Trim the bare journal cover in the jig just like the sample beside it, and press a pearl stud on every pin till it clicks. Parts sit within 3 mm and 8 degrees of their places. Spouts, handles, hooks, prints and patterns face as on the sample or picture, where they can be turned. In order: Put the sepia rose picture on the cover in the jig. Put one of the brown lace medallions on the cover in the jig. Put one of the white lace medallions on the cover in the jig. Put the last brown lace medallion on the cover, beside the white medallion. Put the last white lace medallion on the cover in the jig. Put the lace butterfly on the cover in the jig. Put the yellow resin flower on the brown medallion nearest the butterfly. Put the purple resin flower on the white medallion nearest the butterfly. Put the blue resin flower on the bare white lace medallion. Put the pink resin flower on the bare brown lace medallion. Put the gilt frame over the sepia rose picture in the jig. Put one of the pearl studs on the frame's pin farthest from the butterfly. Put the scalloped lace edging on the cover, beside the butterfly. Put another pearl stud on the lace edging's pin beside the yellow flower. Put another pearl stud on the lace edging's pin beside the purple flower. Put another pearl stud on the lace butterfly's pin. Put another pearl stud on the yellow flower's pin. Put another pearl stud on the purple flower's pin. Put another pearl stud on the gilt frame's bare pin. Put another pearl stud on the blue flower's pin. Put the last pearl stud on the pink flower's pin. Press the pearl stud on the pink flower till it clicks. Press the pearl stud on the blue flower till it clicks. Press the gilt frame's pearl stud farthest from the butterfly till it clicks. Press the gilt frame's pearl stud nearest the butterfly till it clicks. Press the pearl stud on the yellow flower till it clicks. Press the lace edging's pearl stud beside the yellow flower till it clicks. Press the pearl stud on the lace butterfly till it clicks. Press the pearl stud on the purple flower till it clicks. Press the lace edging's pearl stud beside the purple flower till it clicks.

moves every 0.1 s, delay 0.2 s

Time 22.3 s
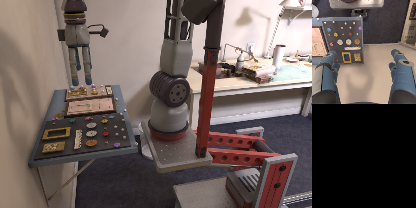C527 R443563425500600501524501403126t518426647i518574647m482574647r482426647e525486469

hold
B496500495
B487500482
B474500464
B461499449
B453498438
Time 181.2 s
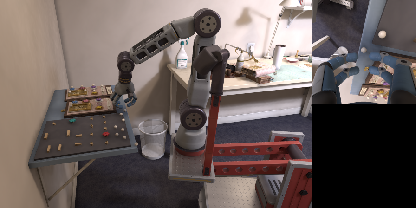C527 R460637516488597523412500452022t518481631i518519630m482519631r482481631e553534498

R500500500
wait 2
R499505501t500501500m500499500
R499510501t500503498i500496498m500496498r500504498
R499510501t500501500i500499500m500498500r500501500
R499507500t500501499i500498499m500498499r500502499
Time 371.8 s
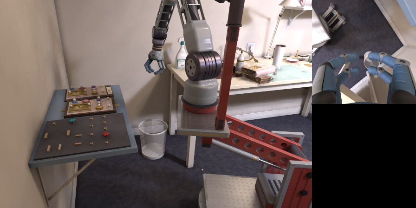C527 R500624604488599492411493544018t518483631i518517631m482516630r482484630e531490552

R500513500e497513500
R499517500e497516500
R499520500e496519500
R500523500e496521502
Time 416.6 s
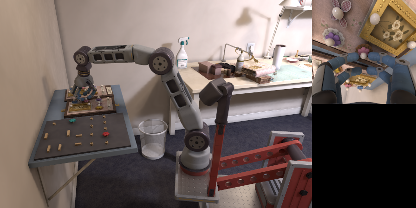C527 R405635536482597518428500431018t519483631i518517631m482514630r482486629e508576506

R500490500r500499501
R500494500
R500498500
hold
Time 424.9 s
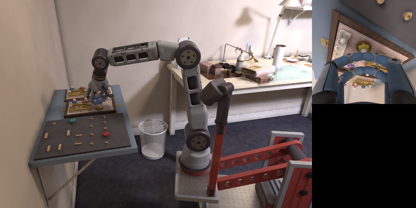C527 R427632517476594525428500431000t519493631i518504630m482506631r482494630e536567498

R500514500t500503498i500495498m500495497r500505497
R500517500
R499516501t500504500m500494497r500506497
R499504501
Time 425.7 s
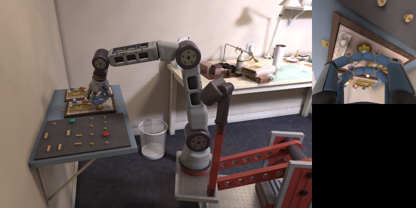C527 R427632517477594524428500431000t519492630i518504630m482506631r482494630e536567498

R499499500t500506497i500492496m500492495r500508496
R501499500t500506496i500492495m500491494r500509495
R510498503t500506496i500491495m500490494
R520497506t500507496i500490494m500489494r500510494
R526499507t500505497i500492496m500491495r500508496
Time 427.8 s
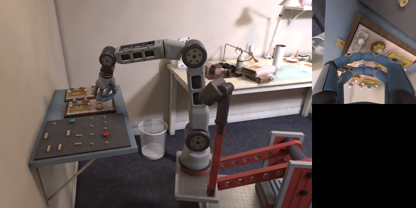C527 R433631524477594524428500431000t519492631i518503630m482505630r482494630e543566499

R487512507t500507495i500491495m500490494
R495512503r500510494
R499511501t500504497i500496498m500495497r500505497
R500510500t500502498i500498499m500497498r500503498
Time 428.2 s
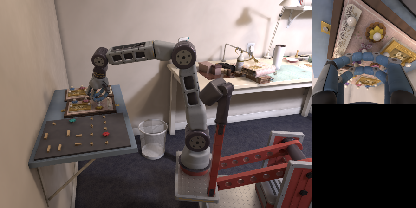C527 R424634528477594525428500431000t519492631i518503630m482505631r482494630e532568500

R500513500t500503498i500496498m500495497r500505497
R500516500t500504499
R500516500i500495500m500494497r500506497
R500504500
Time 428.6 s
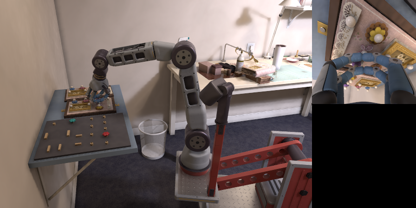C527 R424636529476594524428500431000t519492628i518504627m482506631r482494630e532568501

R499491501
R497485507
R496484515t500505498r500506497
R495491522i500494497m500493496r500507496
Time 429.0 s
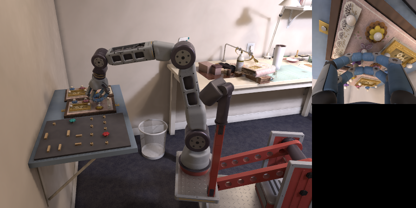C527 R424634529477594524428500431000t519492631i518504629m482505631r482494630e532568501

R494497524t500506496i500493496m500492495r500508495
R495504519t500506496i500492496m500491495r500509495
R497506512t500507496i500491495m500490494r500510495
R499508505t500507495r500510494
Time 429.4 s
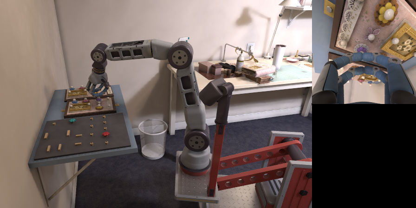C527 R422631538477594524428500431000t519492631i518504630m482505631r482494630e529568503

R499509502t500506496i500492496m500492495r500508496
R500510500t500501499i500498499m500497498r500502499
R500514500t500505497i500493496m500492495r500507495
R500516500t500509496i500488493m500487491r500513492
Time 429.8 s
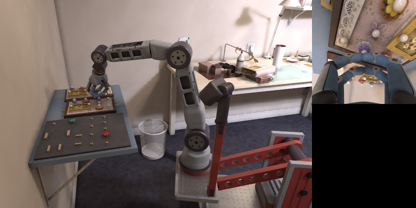C527 R421633540476594525428500431000t519493630i518504629m482505630r482494630e528569504

R500516500i500487494m500486490r500514491
R499504500t500509497i500486494m500485490r500514491
R501492500t500510497i500485494r500515491
R510489502
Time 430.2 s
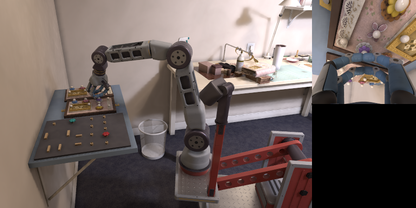C527 R421634540477594524428500431000t519493627i518504627m482505630r482495630e528569504

R520490503
R526498504
R526504504i500485490
R518508503
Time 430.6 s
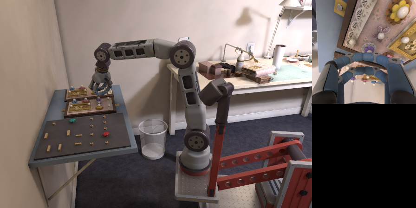C527 R427630541477594525428500431000t519493630i518504630m482505630r482495630e532568503

R509510502
R503512501
R501511500t500505496i500491494m500490494r500509495
R499510500t500501499i500497499m500497499r500502499
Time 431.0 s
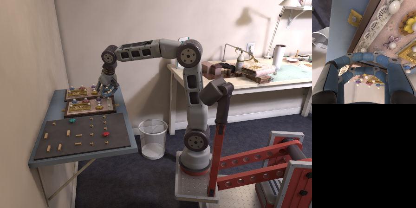C527 R433634542477594525428500431000t519493630i518504630m482505630r482495630e539567502

R499513500t500502499i500495499m500495498r500504498
R499516500i500495499m500495497
R500516501
R500504501t500504501m500494497
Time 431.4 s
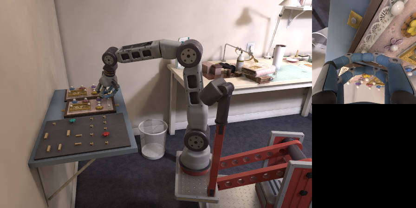C527 R433636542476594524428500431000t519492628i518503627m482506631r482494630e539566502

R499492500r500506497
R499490500
Rt500505498i500494498m500493497r500507497
Rt500505497i500493497m500492496r500507496
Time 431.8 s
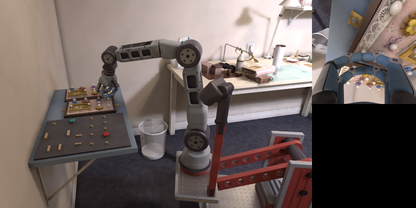C527 R433634542477594524428500431000t519492631i518504630m482506631r482494630e538567502

Rt500506497i500492496m500492495r500508496
R500498500t500506496i500492495m500491494r500509495
R500493500t500507496i500491495m500490494
R500487500t500507495i500490494m500489493r500510494
R500483500t500503498i500496498m500495497r500505498
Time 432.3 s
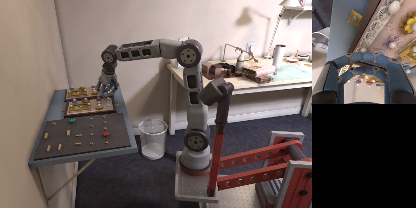C527 R433633542477594525428500431000t519493631i518504630m482505631r482494630e539567502

R500484500t500501498i500498498m500497498r500503498
R500490500i500498499m500498498r500502499
Rr500502498
Ri500498499
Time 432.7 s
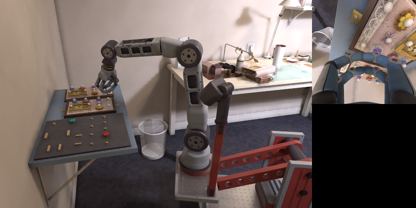C527 R433627542477594525428500431000t519492631i518504630m482506631r482494631e539566502

hold
Rt500501499i500499499m500499499r500501499
Rt500508502i500498501m500497504r500501502
Rt500524506i500500515m500502515r500500515
Rt500538503i500508523m500504521r500497522
Rt499542494i500507519m500503518r500498519
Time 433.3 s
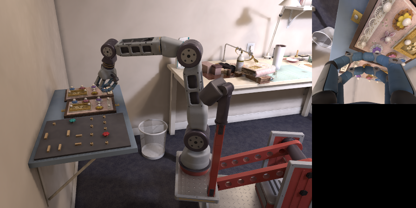C527 R433626542477594525428500431000t519494633i518506632m482506634r482492632e539566502

Rt499534486i500497508m500500509r500500509
Ri500489501
Rt500509492i500486500m500497500r500504500
Rt498501497i500486498m500496497r500504498
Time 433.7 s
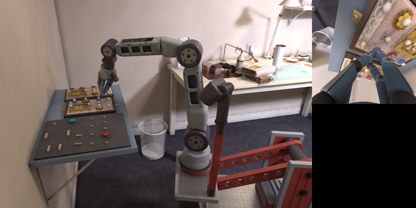C527 R433626542477594525428500431000t519524642i518532657m482511655r482489655e539566502

Rt492496498i500470482m500495486r500506486
Rt486484502i500478466m500498468r500503468
Rt484477503i500486458m500504459r500496459
Rt491484502i500494462m500505467r500494467
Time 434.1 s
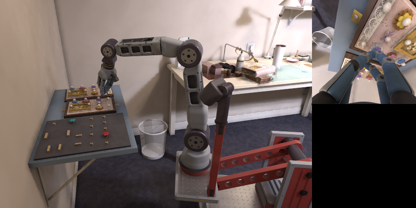C527 R433626542477594525428500431000t514517643i518525653m482506648r482494648e539566502

Rt495490501i500503483m500504485
Ri500505496m500503495r500496497
Rt499499501i500501497m500502497r500499498
R500500499i500499497
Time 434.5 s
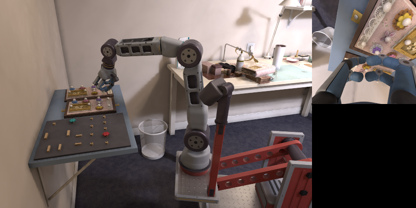C527 R433626542477594525428500431000t501498646i518513612m482510611r482489610e539566502

R499500495m500500499
R498500489t500502500i500499499
R498500481500501500500i500499499
R497501473i500499499
R496501467500501500500
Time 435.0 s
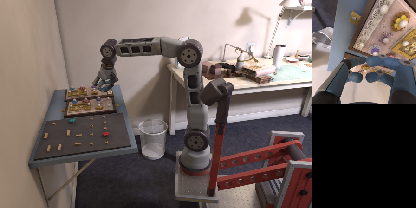C527 R433626540477594525428500431000t500498646i518513609m482511608r482489608e539566501

R495502465500502500500
R496504470i500499500
R497507478500501500500
R499507487
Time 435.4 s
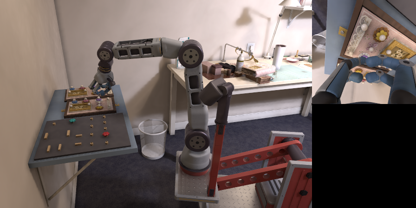C527 R431626527477594526426500433000t500499646i518512609m482511608r482489608e539566499

R499506494
hold
R500501500
hold
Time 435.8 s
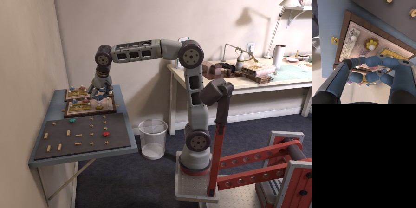C527 R430629521477594526425500433000t500499646i518511609m482511608r482489608e539566499

hold
hold
R499506500
R499512499
R499513499
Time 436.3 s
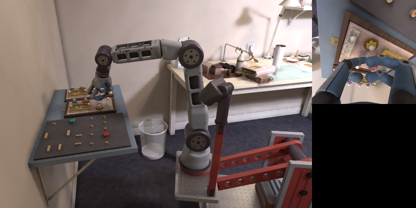C527 R430629521477594526426500433000t500499646i518511609m482511608r482489608e539566499

R500510500
R500508500
R500506500
R500504500
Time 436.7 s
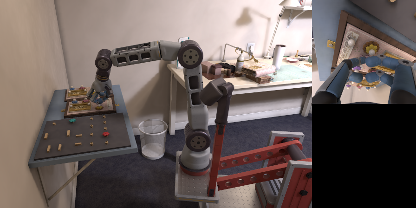C527 R430634520477594526426500433000t500499646i518511609m482511608r482489608e538567499

R500503500
hold
R499500499
R498500499
